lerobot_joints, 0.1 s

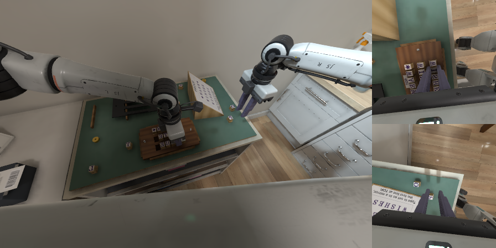R joints 88 53 -94 98 -92 85 -58, 477 -283 84, 0 0 -100, -98 -22 0, 29. L joints 94 17 -110 107 -92 67 12, 377 10 42, 1 -7 -100, -98 -22 0, 20. Torso joints 356. Base. Head -5 56. Camera 141 -6 513, 56 -4 -83, -8 -100 0
{"right_j1.pos": 88.0, "right_j2.pos": 53.4, "right_j3.pos": -94.1, "right_j4.pos": 98.0, "right_j5.pos": -92.1, "right_j6.pos": 84.6, "right_j7.pos": -57.9, "right_grip.pos": 23, "left_j1.pos": 94.4, "left_j2.pos": 16.5, "left_j3.pos": -109.5, "left_j4.pos": 106.8, "left_j5.pos": -91.9, "left_j6.pos": 67.4, "left_j7.pos": 12.4, "left_grip.pos": 16, "t1.pos": 355.9, "forward.pos": 0.0, "left.pos": 0.0, "turn_left.pos": 0.0, "pan.pos": -4.5, "tilt.pos": 56.1}

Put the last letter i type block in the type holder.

{"right_j1.pos": 88.0, "right_j2.pos": 53.4, "right_j3.pos": -94.1, "right_j4.pos": 98.0, "right_j5.pos": -92.1, "right_j6.pos": 84.6, "right_j7.pos": -57.9, "right_grip.pos": 23, "left_j1.pos": 94.4, "left_j2.pos": 16.5, "left_j3.pos": -109.6, "left_j4.pos": 106.8, "left_j5.pos": -92.0, "left_j6.pos": 67.4, "left_j7.pos": 12.5, "left_grip.pos": 27, "t1.pos": 355.9, "forward.pos": 0.0, "left.pos": 0.0, "turn_left.pos": 0.0, "pan.pos": -4.5, "tilt.pos": 56.1}
